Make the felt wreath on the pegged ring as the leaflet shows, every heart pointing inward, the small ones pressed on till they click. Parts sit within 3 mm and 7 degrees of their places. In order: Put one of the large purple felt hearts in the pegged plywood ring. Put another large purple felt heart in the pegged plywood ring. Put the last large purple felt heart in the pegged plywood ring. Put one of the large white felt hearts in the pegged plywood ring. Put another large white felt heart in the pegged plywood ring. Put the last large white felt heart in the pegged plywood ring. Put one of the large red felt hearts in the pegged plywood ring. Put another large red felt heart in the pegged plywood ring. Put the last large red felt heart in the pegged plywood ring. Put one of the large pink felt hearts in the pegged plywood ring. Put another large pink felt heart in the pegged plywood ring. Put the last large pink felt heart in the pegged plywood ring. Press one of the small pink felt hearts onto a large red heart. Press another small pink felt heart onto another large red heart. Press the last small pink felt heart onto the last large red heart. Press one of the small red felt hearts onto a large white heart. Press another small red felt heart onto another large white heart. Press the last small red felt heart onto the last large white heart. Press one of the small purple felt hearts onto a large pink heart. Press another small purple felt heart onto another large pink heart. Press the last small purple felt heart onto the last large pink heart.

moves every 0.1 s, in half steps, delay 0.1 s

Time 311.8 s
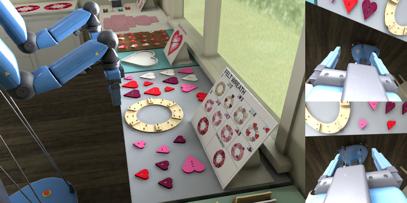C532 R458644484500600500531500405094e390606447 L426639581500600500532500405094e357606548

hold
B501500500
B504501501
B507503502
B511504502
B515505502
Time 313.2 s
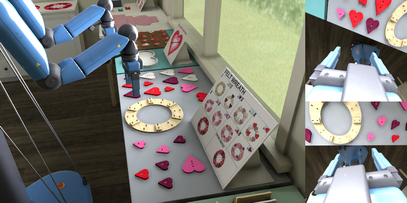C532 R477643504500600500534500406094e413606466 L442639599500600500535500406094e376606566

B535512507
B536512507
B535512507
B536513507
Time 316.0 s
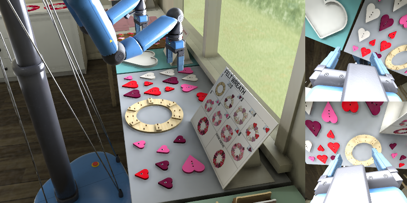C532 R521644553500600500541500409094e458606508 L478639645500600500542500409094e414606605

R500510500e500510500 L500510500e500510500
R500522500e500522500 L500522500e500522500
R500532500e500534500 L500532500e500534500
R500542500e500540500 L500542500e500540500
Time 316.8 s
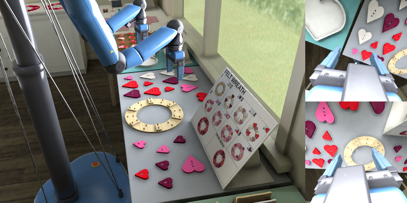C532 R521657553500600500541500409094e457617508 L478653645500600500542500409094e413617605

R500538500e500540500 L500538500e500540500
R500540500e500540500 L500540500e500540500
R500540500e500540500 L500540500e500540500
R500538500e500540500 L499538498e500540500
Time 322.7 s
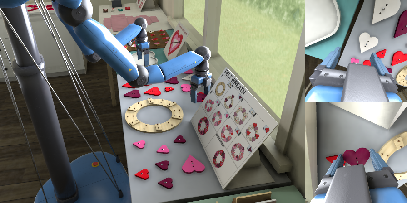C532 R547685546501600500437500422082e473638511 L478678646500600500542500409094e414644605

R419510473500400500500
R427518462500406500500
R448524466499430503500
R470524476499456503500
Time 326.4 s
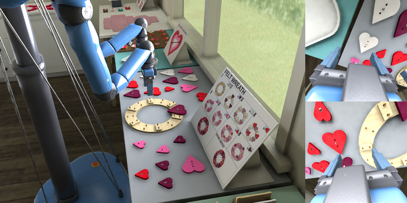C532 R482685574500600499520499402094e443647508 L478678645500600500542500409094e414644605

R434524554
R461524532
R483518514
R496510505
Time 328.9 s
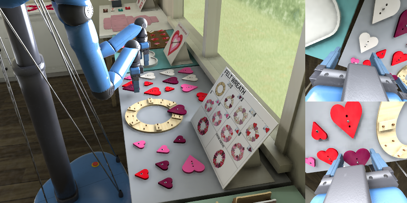C532 R470686580500600500511500401082e440647509 L478678646500600500542500409094e414644605

R515494399500572500500
R517500386500582500500
R514500385500582500500
R515500387497582499500
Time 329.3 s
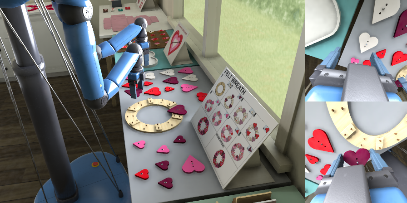C532 R474685556499600501453501412082e433650491 L478678645500600500542500409094e414644605

R515500387497582499500
R518500388499582498500
R517502386499584498500
R517502386497584499500
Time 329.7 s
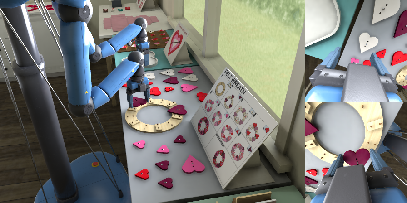C532 R477685531500600501409500458082e420648479 L478678646500600500542500409094e414644605

R517502386497582499500
R517508386497582499500
R516518391497578499500
R511524420497558499500
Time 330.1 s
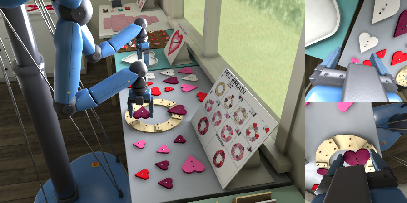C532 R481687506499600501402499519082e407645483 L478678645500600500542500409094e414644605

R509524451497536499500
R507518475497518499500
R502510492
hold
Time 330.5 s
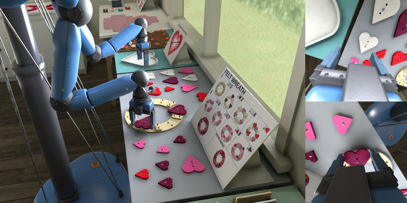C532 R482691499499600500407499536082e405645486 L478678645500600500542500409094e414644605

R500502500
hold
hold
hold
R503510501
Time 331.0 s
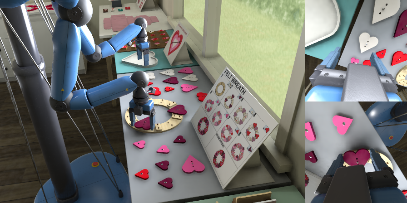C532 R482691499500600500407500536082e405645486 L478678645500600500542500409094e414644605

R503520501
R500518500502500499500
R499510498
R500506500
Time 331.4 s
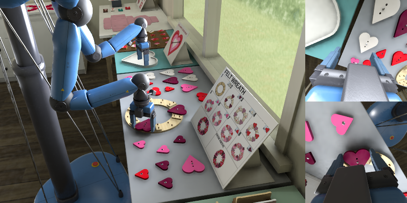C532 R482695499500600500407500536082e404645486 L478678645500600500542500409094e414644605

R500506500
R500506500
R500508500500500500508
hold
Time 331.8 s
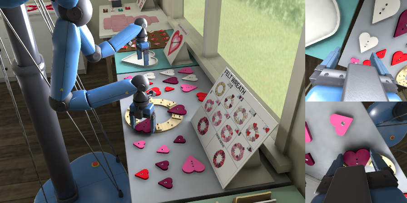C532 R482696499500600500407500536082e404645486 L478678645500600500542500409094e414644605

hold
hold
hold
hold
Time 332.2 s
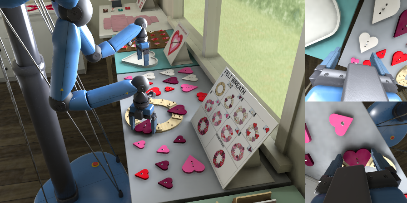C532 R482696499500600500407500536090e404645486 L478678645500600500542500409094e414644605

hold
hold
R500480500 L517520490500504500500
R502462499 L538538478500508500500
R516454495 L569534460500514500500
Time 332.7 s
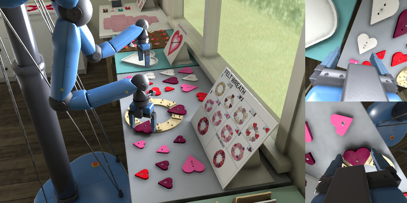C532 R482692499500600500407500536090e404645486 L482682643500600500539500408094e415644605

R531454486 L600522445500520500500
R556468470 L612510438500524500500
R576486451498498501500 L612504435499524498500
R574496432 L612508435499524498500
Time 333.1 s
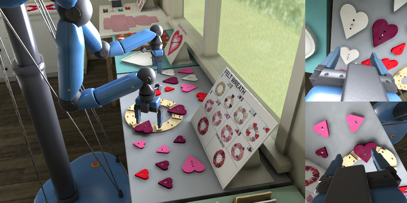C532 R492685495500600500406500535090e412647489 L502685632499600500525500403094e427640604

R560500419 L608516440499522498500
R539500408500498500500 L580520454501516497500
R524500405 L547520470501510497500
R509498428 L521514488499506498500
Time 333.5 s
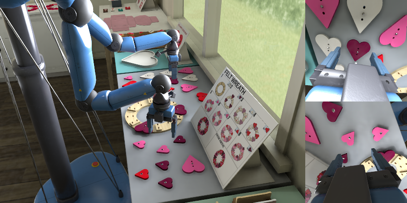C532 R504685473500600501406499534090e430649491 L524690620500600500510500401094e446628602

R500498456 L506508499
R498500480
hold
hold
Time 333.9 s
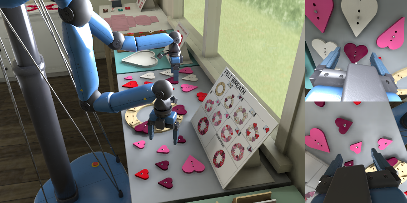C532 R504685467500600500406500534090e432650491 L524691619500600500509500400094e447627602

hold
L500520500
L500538500
L502534499
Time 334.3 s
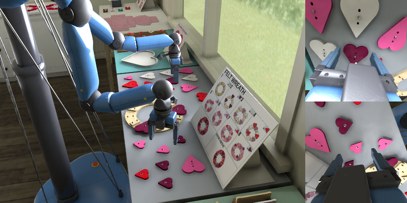C532 R504685467500600500406500534090e432649491 L524695619500600500509500400094e447627602

L502522499500500500488
L500510500
hold
hold
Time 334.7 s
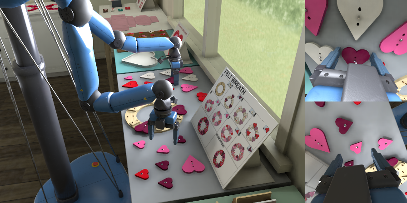C532 R504685467500600500406500534090e432649491 L525699619500600500509500400085e448626602

L499502498
hold
hold
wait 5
L500484500
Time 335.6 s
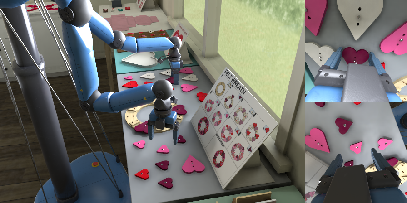C532 R504685467500600500406500534090e432650491 L525699619500600500509500400082e448626602

L496466498500496500500
L488452486500484500500
L473450469500470500500
L449458440500442500500
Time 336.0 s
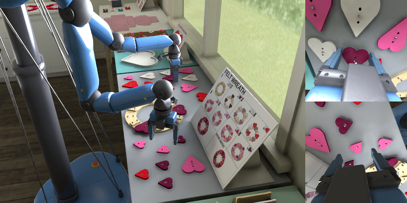C532 R504685467500600500406500534090e432650491 L523691617500600500518500402082e443630600

L428470415500414500500
L417484405498402501500
L416496403498400501500
L417500405499404503500
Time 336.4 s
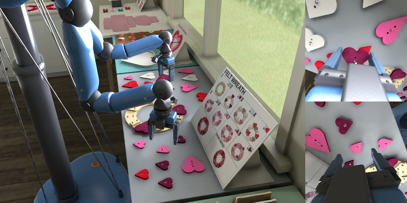C532 R504685467500600500406500534090e432650491 L507685599501600500574499433082e426641591

L419502408499406503500
L423502411498406501500
L423500411498408501500
L424506412498410501500
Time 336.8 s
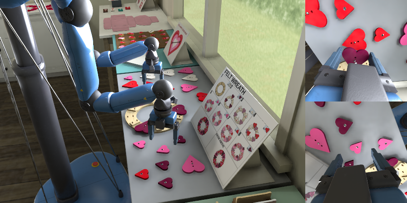C532 R504685467500600500406500534090e432650491 L489685578500600500600500498082e410647586

L426514416500412500500
L436520426500424500500
L455524447498446501500
L473522469498468501500
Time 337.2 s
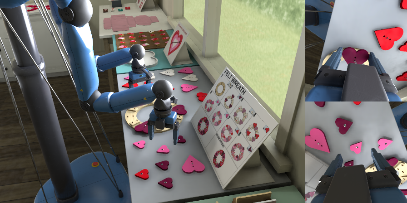C532 R504685467500600500406500534090e432650491 L474688561501600501583499556082e400649585

L489514485498486501500
L498508497
hold
hold
